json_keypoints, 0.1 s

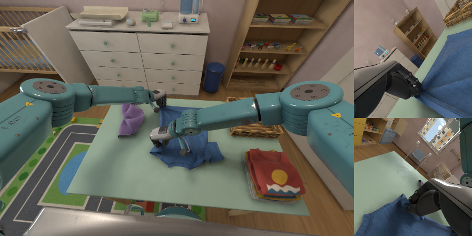R 398 104 836, 1 8 -100, 14 99 9, 0, tips 15 38 125, 23 49 125, 6 49 126. L 657 133 821, 18 -8 -98, -89 42 -20, 0, tips 15 -38 125, 26 -47 124, 4 -48 126. Base. Camera 135 6 1378, 61 5 -79, 9 -100 0
{"right": {"points": [396.6, 93.9, 955.6, 396.8, 94.2, 835.2, 399.6, 113.9, 836.9], "thumb": [14.8, 37.9, 125.4], "index": [22.5, 49.3, 125.4], "middle": [5.9, 48.9, 126.4]}, "left": {"points": [635.5, 142.4, 938.6, 647.9, 136.7, 819.0, 665.6, 128.4, 822.9], "thumb": [15.2, -37.9, 124.9], "index": [26.0, -46.7, 124.5], "middle": [4.2, -47.8, 125.9]}, "base": [0.0, 0.0, 0.000]}

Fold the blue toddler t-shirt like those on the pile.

{"right": {"points": [396.1, 94.1, 955.5, 396.1, 94.3, 835.1, 398.9, 114.1, 836.8], "thumb": [17.0, 60.8, 116.7], "index": [19.9, 37.8, 119.9], "middle": [5.2, 39.8, 121.5]}, "left": {"points": [637.0, 145.6, 937.4, 650.8, 139.5, 818.0, 668.5, 131.2, 822.1], "thumb": [16.9, -59.2, 116.5], "index": [19.3, -35.7, 119.9], "middle": [5.0, -40.6, 121.3]}, "base": [-0.2, 0.1, 0.000]}
